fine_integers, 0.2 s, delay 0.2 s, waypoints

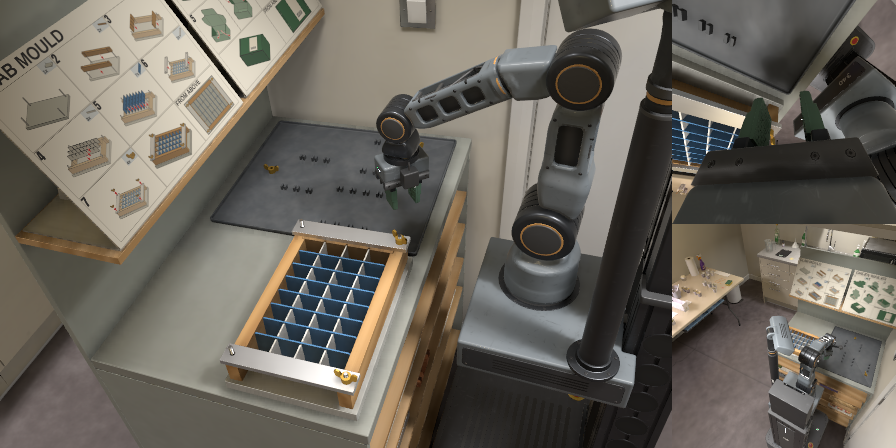R 349 -18 124, 0 1 -100, -75 -66 0, 38. Base. Camera 18 934 968, 34 -66 -67, -92 -37 -10
34880,-1830,12420,-28576,12924,41,3821,0,0,0

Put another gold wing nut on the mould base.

36974,-11206,10310,-30333,8119,-91,3821,-1,1,0
